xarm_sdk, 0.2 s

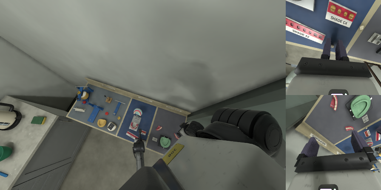R 20 -260 223, 0 0 -100, 0 100 0, 94. L 155 31 29, 11 -13 -98, -78 -62 -1, 17. Base. Camera 202 -36 961, 27 -23 -94, -65 -76 0
right.set_servo_cartesian([19.8, -260.2, 222.5, -180.0, 0.0, -180.0])
right.set_gripper_position(850)
left.set_servo_cartesian([154.7, 30.9, 28.5, -179.6, -10.0, -51.8])
left.set_gripper_position(157)
base.move(0.0, 0.0, 0.0)

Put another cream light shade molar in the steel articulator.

right.set_servo_cartesian([19.8, -260.3, 222.6, -180.0, 0.0, -179.9])
left.set_servo_cartesian([154.7, 30.9, 23.5, -180.1, -10.1, -49.2])
base.move(-0.1, 0.0, 0.0)
